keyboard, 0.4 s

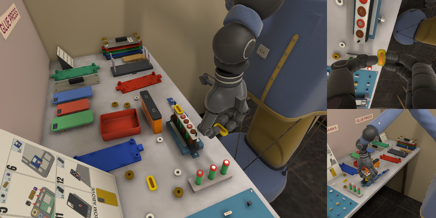R 159 412 375, 10 99 6, 84 -12 52, 15, tips 0 -20 158, 15 18 160, -15 18 160. Camera 530, -2 66 75, 100 2 0

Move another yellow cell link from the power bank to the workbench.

> d14 f82 s10 k3 q4 j5 x15
